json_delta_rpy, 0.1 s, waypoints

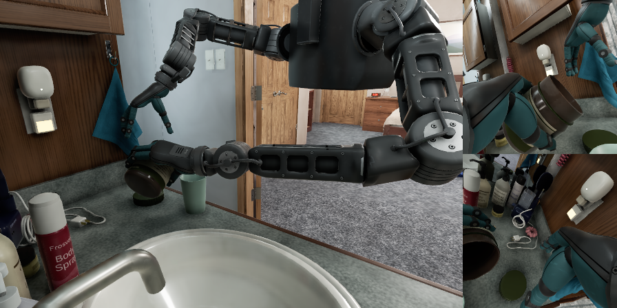R 577 -90 214, 0 0 -100, 99 -10 0, 96, tips 15 -12 123, 21 105 125, 4 106 125, -13 107 121. L 594 52 146, 40 -64 -66, -71 24 -66, 85, tips 14 0 125, 21 -102 125, 4 -98 126, -13 -99 122. Base. Camera 672 688 371, -39 -87 -29, -91 42 -2

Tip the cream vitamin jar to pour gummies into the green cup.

{"right": {"position": {"x": 0.9, "y": 0.2, "z": -0.8}, "rotation": {"roll": 0.1, "pitch": 0.0, "yaw": 0.0}, "thumb": {"thumb_x": -0.8, "thumb_y": 0.2, "thumb_z": 0.2}, "index": {"index_x": 0.0, "index_y": 1.1, "index_z": -0.1}, "middle": {"middle_x": 0.0, "middle_y": 0.7, "middle_z": -0.1}, "ring": {"ring_x": 0.1, "ring_y": -0.1, "ring_z": 0.7}}, "left": {"position": {"x": 26.0, "y": -12.9, "z": -1.8}, "rotation": {"roll": -9.2, "pitch": 10.0, "yaw": -2.2}, "grip": 0.74, "thumb": {"thumb_x": -0.1, "thumb_y": -44.0, "thumb_z": -4.9}, "index": {"index_x": 0.4, "index_y": 14.2, "index_z": 2.9}, "middle": {"middle_x": 0.9, "middle_y": 13.4, "middle_z": -1.0}, "ring": {"ring_x": 0.5, "ring_y": 9.1, "ring_z": 1.0}}, "base": {"forward": 0.1, "left": -0.2, "turn_left": 0.0}}
